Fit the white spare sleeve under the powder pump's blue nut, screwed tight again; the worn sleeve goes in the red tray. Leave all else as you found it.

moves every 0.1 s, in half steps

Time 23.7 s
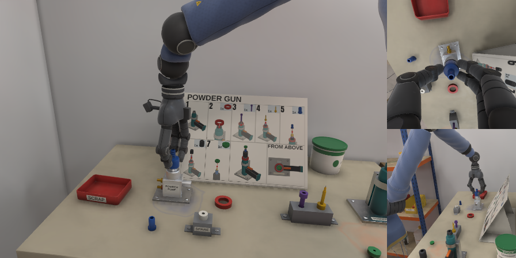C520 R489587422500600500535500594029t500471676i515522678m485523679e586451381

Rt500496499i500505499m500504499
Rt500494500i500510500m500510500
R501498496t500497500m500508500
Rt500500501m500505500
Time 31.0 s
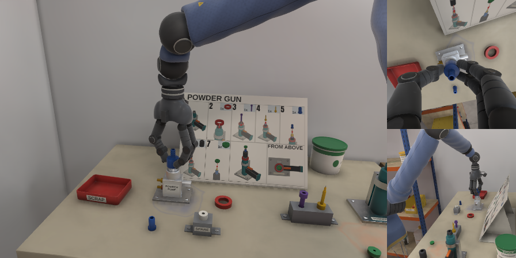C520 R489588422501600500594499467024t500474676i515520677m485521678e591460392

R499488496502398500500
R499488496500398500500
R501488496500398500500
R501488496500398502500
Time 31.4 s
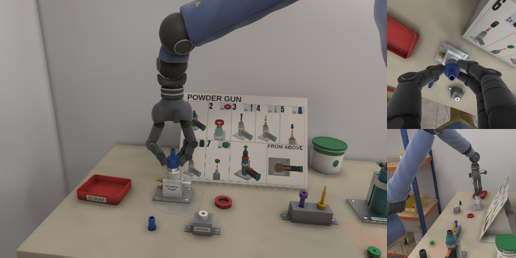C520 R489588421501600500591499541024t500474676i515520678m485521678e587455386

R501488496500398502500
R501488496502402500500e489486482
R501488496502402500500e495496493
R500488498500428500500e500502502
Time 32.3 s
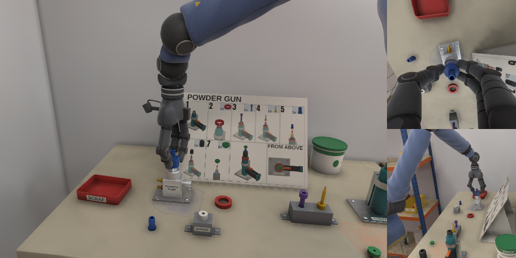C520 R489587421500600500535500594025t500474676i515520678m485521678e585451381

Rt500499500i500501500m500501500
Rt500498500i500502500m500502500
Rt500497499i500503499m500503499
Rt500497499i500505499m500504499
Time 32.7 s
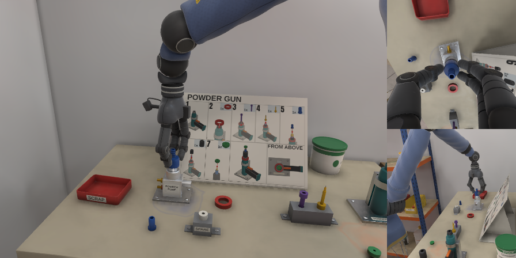C520 R489586421500600500535500594031t500470676i515523678m485525678e585451381

Rt500494500i500510500m500509500
Rt500496500i500508500m500507500
Rt500498500
R503498496i500502500m500501500
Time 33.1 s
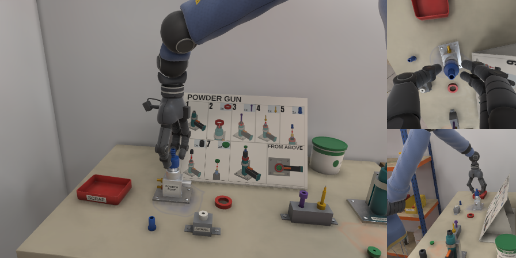C520 R489586421500600500535500594043t500466676i515532677m485532678e585451381

R503498496500508500500
R501498496500544502500
R500496498500580502500
R502498498500596500500
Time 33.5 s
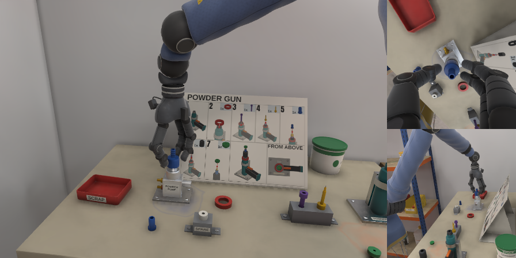C520 R489587422500600500575500566043t500466676i515532677m485532678e588455385

R500498498500598500500
R499496496500598500500
R501498496500598502500
R503498496500598502500
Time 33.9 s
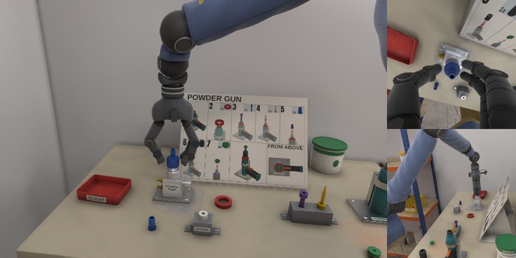C520 R489587421500600500600500507043t500466676i515532678m485532678e591459390

R502498498500598500500
R500496498500598500500
R498498498500598500500
R501498496500596500500
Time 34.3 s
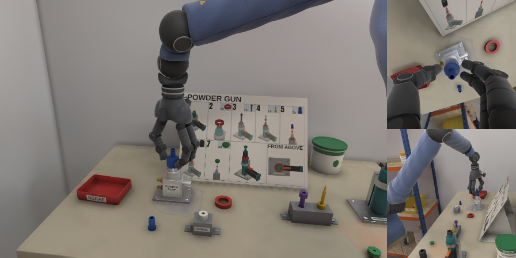C520 R489587421500600500579500439043t500466676i515532678m485532678e593464396

R501496496500598502500
R500496498500598502500
R500498498498598500500
R500498498498598500500
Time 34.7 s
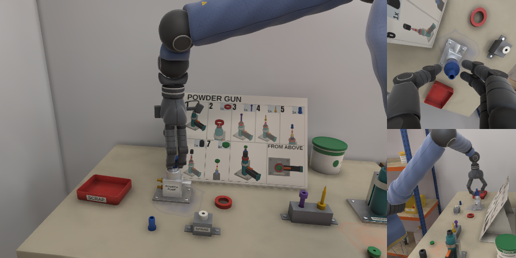C520 R489587421500600500518500402043t500466676i515532677m485532678e595469401

R501498496500598500500
R503498496500598500500
R501498496500598500500
R500498498500598500500
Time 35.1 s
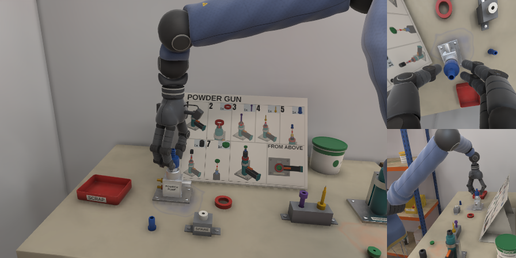C520 R489587421500600500447500415043t500466676i515532678m485532678e596474405

R500496498500598500500
R503498496500598502500
R501498496500598502500
R501498496500598500500
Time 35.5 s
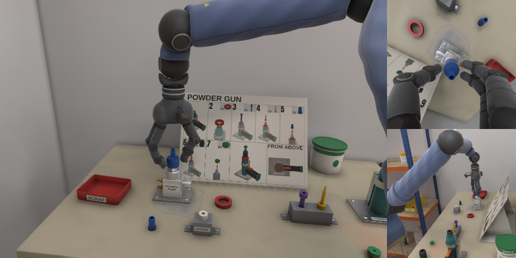C520 R489587421500600500404500472043t500466676i515532678m485532678e597478408

R500498498500598500500
R500498498500598500500
R503498496500600502500
R501496496500598502500
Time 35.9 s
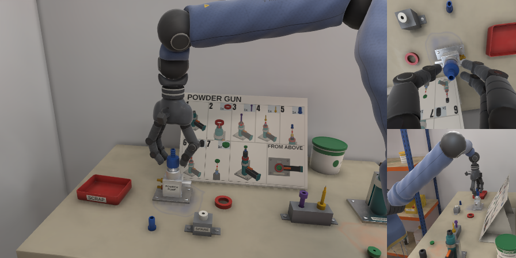C520 R489588421500600500410500544043t500466676i515532678m485532678e597482411

R501498496500598500500
R500498498498576500500
R500496498500536500500
R502496498500510500500
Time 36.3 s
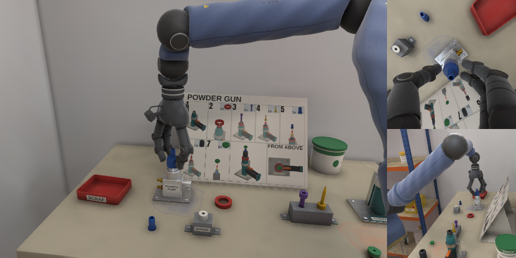C520 R489588422500600500437500578043t500466676i515532678m485532678e597484413

R501496496
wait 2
Rt500503500i500497500m500496500
R501496496t500504500i500496500
Rt500504500m500496500e503496496
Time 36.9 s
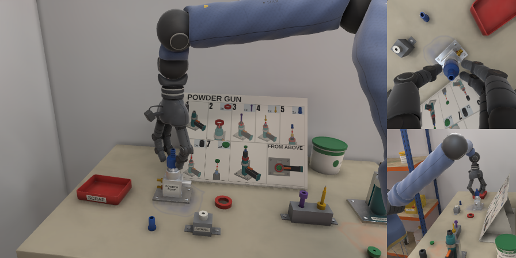C520 R489588421500600500437500578039t500468676i515530677m485529678e597484413

Rt500504500i500496500m500496500e501494496
Rt500504500i500496500m500496500
Rt500504500m500496500
Rt500499500i500496500m500496500
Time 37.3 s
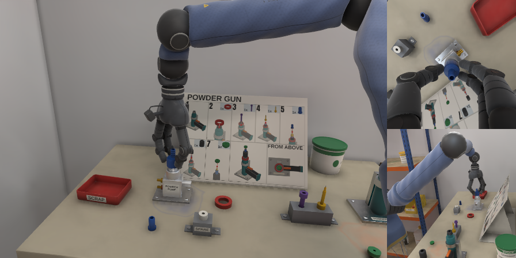C520 R489587421500600500437500578030t500472677i515525677m485525678e597483412

Rm500496500
Ri500496501m500496500
R501498496i500496501m500501500
Ri500496500m500501500
Rt500506499i500497499m500495499
Rt500516495i500489495m500487496
Rt500520493i500485494m500483494
R501496496500492500500
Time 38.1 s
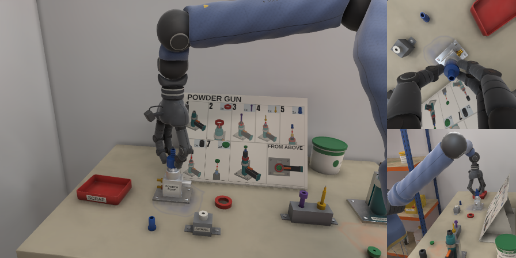C520 R489588421500600500437500578025t500473676i515521678m485522678e597483412

R501494496500458500500t500519493i500485494m500484494
R500494498502422500500i500485495
R502494498502406500500t500520492i500484494m500483494
R500492498500404500500t500523491i500482493m500481493
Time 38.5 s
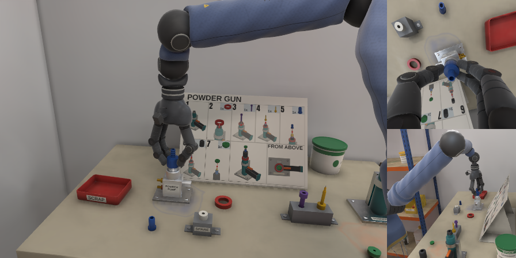C520 R489588421500600500408500540025t500473676i515520677m485521678e597480410

R500492498500402500500t500526489i500480492m500478492
R500492498500400500500t500527489i500479492
R500492498502400500500
R500490498502402500500i500480492
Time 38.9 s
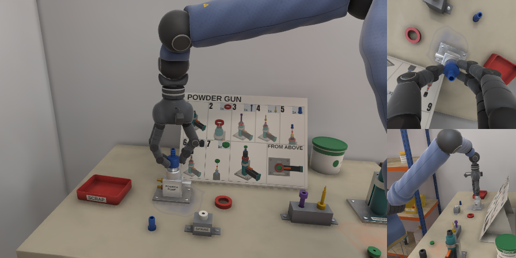C520 R489588421500600500405500468024t500474676i515520677m485521678e597476406

R498490498502402498500
R498490498502402498500
R498488498500402500500
R498488498500402500500
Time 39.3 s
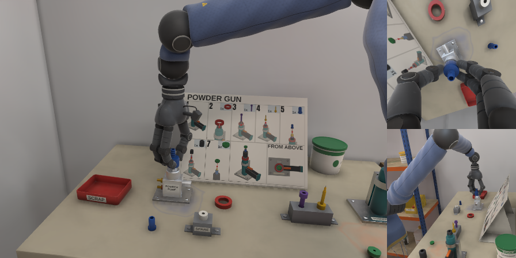C520 R489588421500600500450500413024t500473676i515520677m485521678e595471402

R498488498502400500500
R498488498502400500500
R498488498502400500500
R498488498502402500500
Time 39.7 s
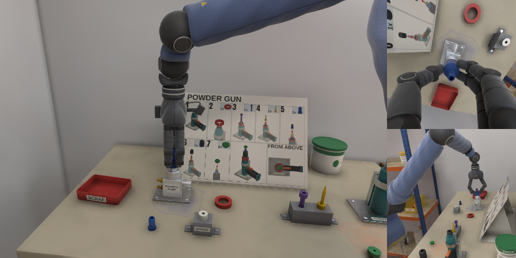C520 R489587421500600499521499402024t500473676i515520677m485521678e594466398

R496488497502402500500
R496488497502402500500
R497488495502402500500
R497488495502402500500
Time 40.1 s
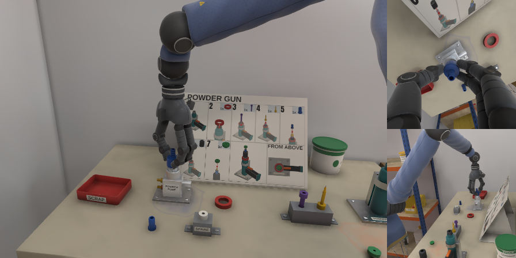C520 R489587421500600500581499441024t500474676i515520678m485521678e591461393

R499488496502400500500
R499488496502400500500m500477491
R499488496500402500500
R499492496500402500500
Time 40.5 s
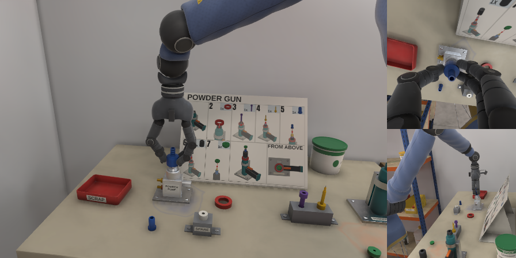C520 R489586421500600500599500511024t500474676i515520678m485521678e588455386

R500498498500402500500
R502498500500402500500
R500496498500402500500e492492488
R501496496502404500500e498500500
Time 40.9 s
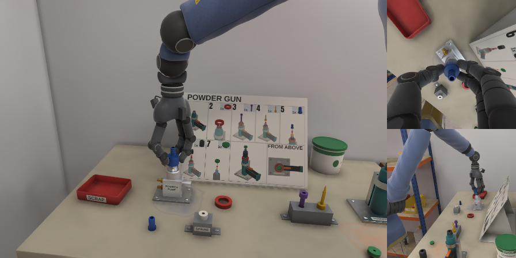C520 R489586421500600500566500575024t500474676i515520678m485521678e585451381

R503496496500422500500e501504506
R502496498500458500500
hold
Rt500526489i500481493m500478491
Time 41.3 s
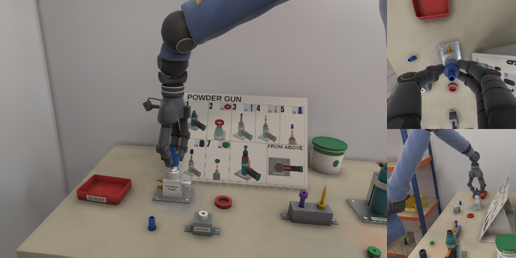C520 R489586422500600500535500594024t500474676i515520678m485521678e586451381

R501496496500500500500t500520492i500485495m500482493
Rt500518493i500487495m500483493
hold
R500492498e502508511
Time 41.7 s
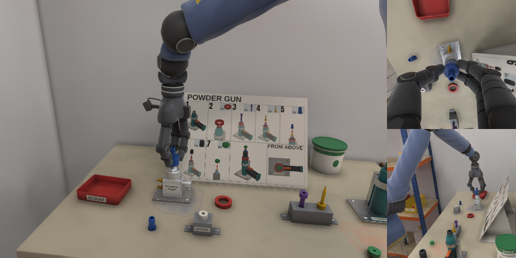C520 R489586421500600500535500594025t500473676i515520678m485521678e586451381

R500478498e513514517
R498464500e519520526
R492450509e518526534
R479452526t500520492i500486495m500482493e501536547
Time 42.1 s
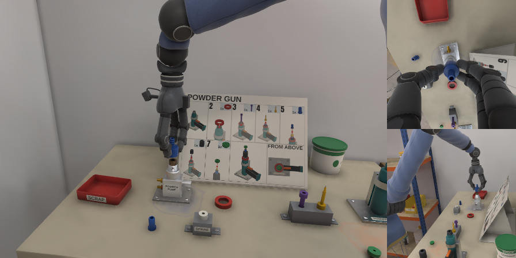C520 R488578423500600500535500594025t500473676i515520678m485521678e590455385

R457472553t500523491i500484494m500480492e469554565
R439492574t500526489i500482493m500478491e442564576
R432502585t500527488i500480492m500477490e424550556
R432502587e411530529
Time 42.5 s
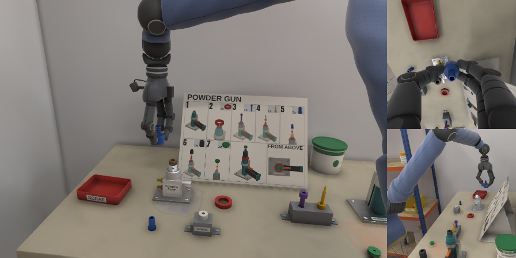C520 R475577440500600499535501594024t500474676i515520678m485521678e580465398

R433502583t500527489
R436512579
R441538574
R453566562
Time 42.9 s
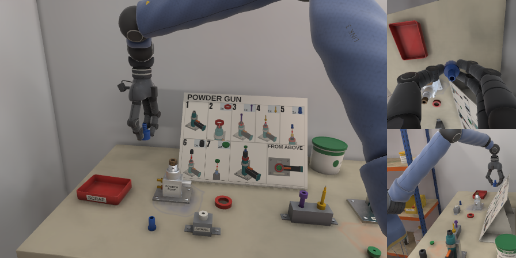C520 R461583457501600499535501594024t500474676i515520678m485521678e560470400

R472590539e459558543
R488598518e485560546
R497596504e494554542
R498582498e495546534
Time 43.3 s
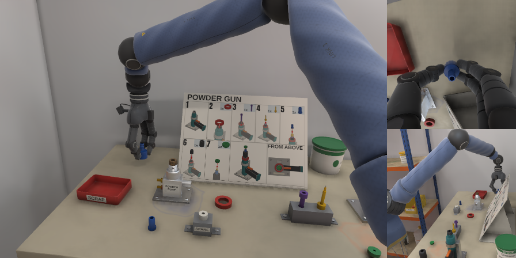C520 R458604461501600499535500594024t500474676i515520678m485521678e553480408

R501560496
R501542496
R501524496t500525490i500481493m500477491
R500512498t500520493i500486495m500482493
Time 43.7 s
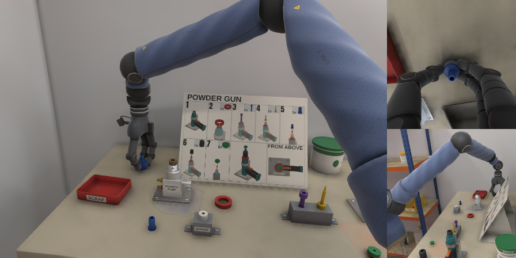C520 R458613461500600500535500594024t500474676i515520678m485521678e553485411

Rt500518494i500487496m500483494
hold
Rt500519493
hold
Rt500512496i500492497m500490496
Rt500502500i500499500m500498500
R502494498t500499500i500501500m500501500
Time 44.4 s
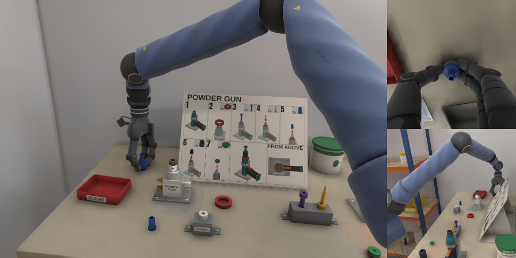C520 R458613461500600500535500594026t500473676i515521678m485521678e553485411

Rt500498500i500502500m500502500
R501496496t500497500i500503500m500503500
Rt500494500i500509500m500509500
R501486496t500493500i500511500m500510500
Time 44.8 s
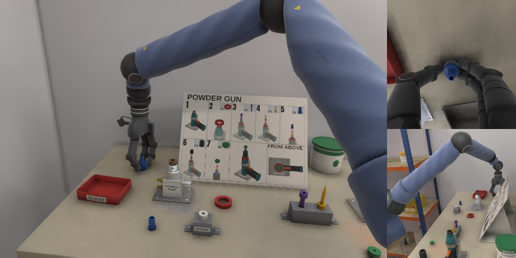C520 R458613461500600500535500594034t500468676i515525678m485526678e553485411

R500464498t500497500i500508500m500507500
R500438498t500501500i500503500
R501412496e502472480
R503396493
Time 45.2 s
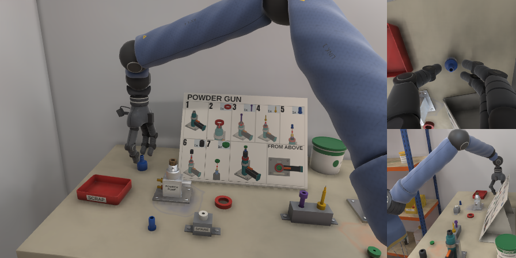C520 R458601461500600500535500594043t500466676i515532678m485532678e554480408

R509390487
R519398475
R538420450
R555448427e570472485
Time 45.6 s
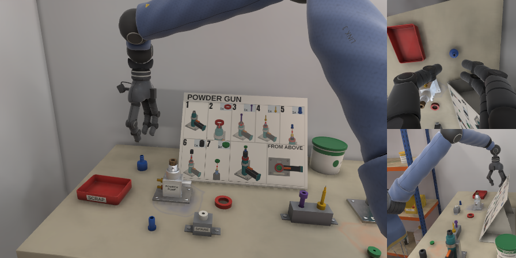C520 R463581455499600500535500594043t500467676i515532678m485532678e561469400

R564476413e584488498
R569494410
R569502408
R564504411
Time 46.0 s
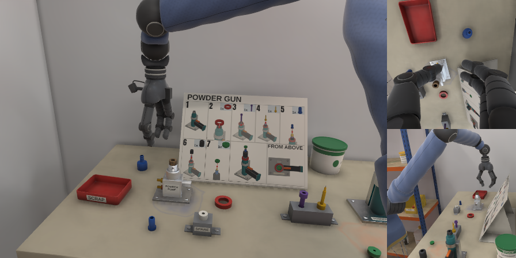C520 R478578434499600501535500594043t500467676i515532678m485532678e585466398

R559502418
R550502432
R537502448e541512508
R523502466
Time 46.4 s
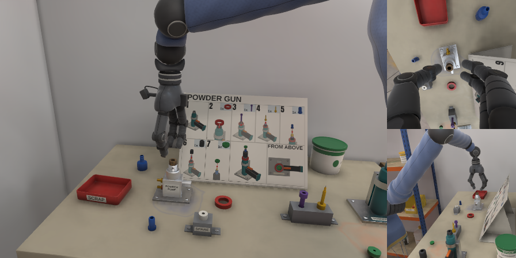C520 R487579422499600501535500594043t500467676i515532678m485532678e594466398

R511500484
hold
R501496496500500500500
hold
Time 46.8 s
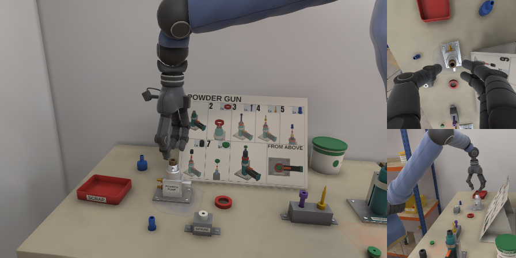C520 R489579421500600500535500594043t500467676i515532678m485532678e596467398

hold
hold
R500510498t500502500i500497500m500497500
R500522498t500505500i500495500m500495500
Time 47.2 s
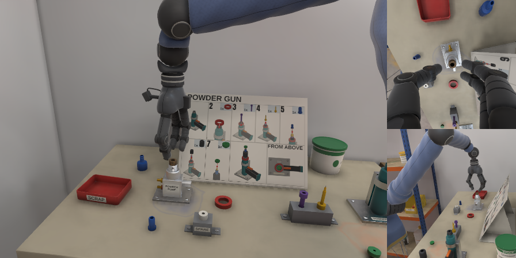C520 R489580421500600500535500594042t500467676i515532678m485532678e596467399

R502526498i500495500m500495500
R502524498t500505500i500495500m500495500
R503524496t500502499i500497499m500498499
R501522496t500511497i500491498m500491498
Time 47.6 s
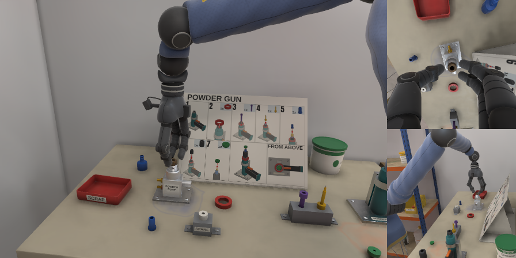C520 R489586421500600500535500594031t500473676i515526678m485526678e595470401

R500512498t500503499i500497499m500497499
R500502498t500509497i500493498m500493498
Rt500496502i500503501m500502501
hold
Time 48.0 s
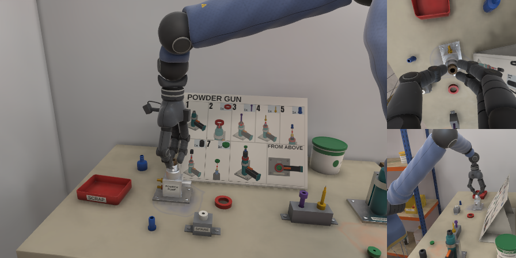C520 R489588421500600500535500594018t500480674i515520676m485521676e595471402

hold
hold
Rt500504500i500496500m500496500
hold
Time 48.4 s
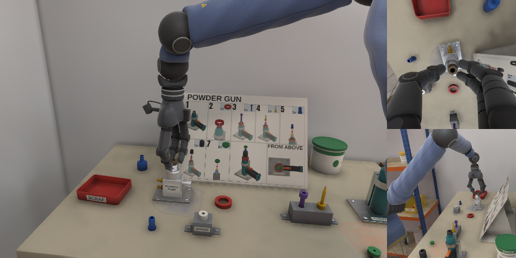C520 R489588421500600500535500594023t500477676i515522678m485522678e595471402

Rt500505500i500496500m500496500
Rt500504500i500496500m500496500
Rt500504500i500496500m500496500
Rt500505500i500496500m500496500
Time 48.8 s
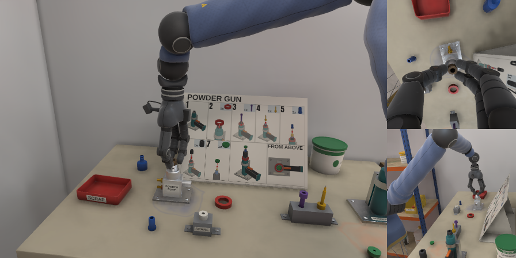C520 R489588421500600500535500594014t500481677i515518678m485518678e595471402

Rt500499500i500496500m500496500
Rt500499500i500496500m500501500
Ri500499500
Rt500513495i500494497m500493497
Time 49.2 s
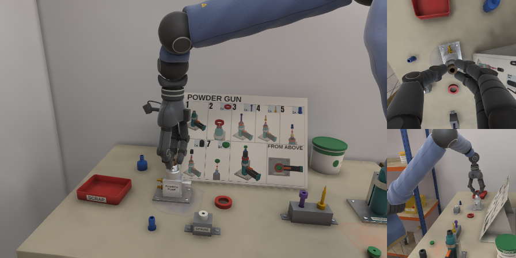C520 R489588421500600500535500594013t500480677i515515678m485518678e595470402

Rt500521491i500488495m500485494
Rt500518492i500489495m500486495
R502488498t500519492i500487495m500484494
R502474498
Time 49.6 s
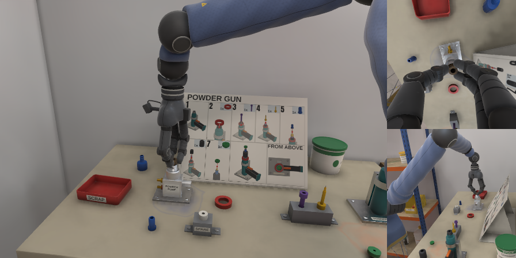C520 R489587421500600500535500594008t500484676i515513677m485516677e595470402

R501462496t500520491i500487494
R501454496t500522489i500485493m500481492
R493450497t500518492i500488495m500484494
R478442496
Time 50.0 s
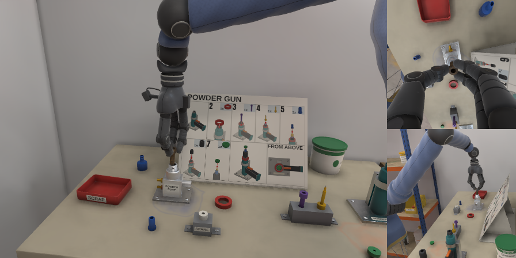C520 R487576421500600500535500594007t500484676i515513677m485516678e594465396

R452452497
R419480496e420494503
R398504498t500519491i500488495m500483493e403522528
R392510499e399528527
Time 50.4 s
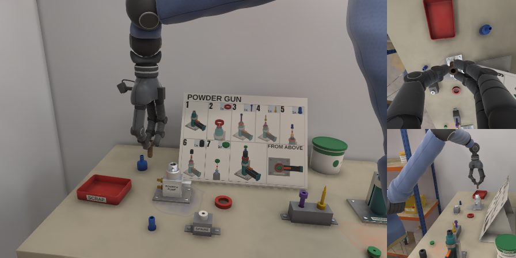C520 R469575421500600500535500594007t500485676i515513677m485516678e580464397

R394510498t500522490i500485494m500480492e400520513
R397508494t500524488i500483493m500478490e403530518
R402518493t500525487i500482492m500477490e406536520
R411540497e409536515
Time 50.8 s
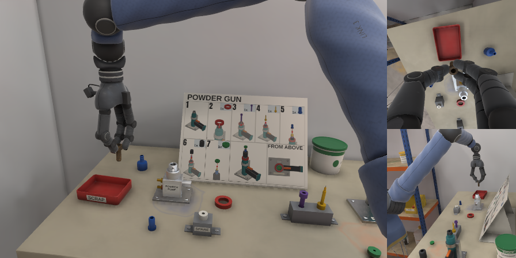C520 R448579421501600500535500594007t500485675i515513677m485516678e558469400

R429554498i500483492e428544523
R456562497e453560540
R478558500e478554539
R494544499e489538526
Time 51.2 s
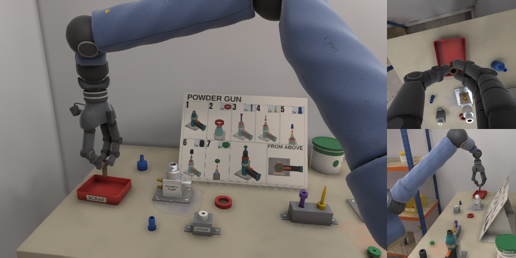C520 R439592421501600500535500594007t500485675i515513677m485516678e546479405

R499522496t500522489i500485493m500479490
R501508494t500521490i500486494m500479491
Rt500517493i500489496m500483493
hold
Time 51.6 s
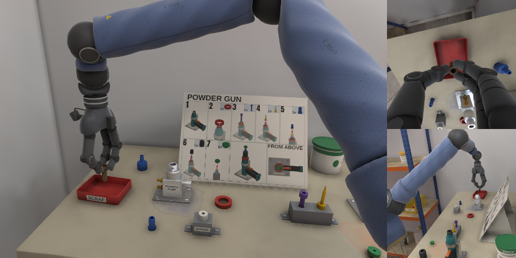C520 R438595421500600500535500594007t500484676i515513677m485516678e546481406

hold
hold
R500512498
R500530498
R500540498
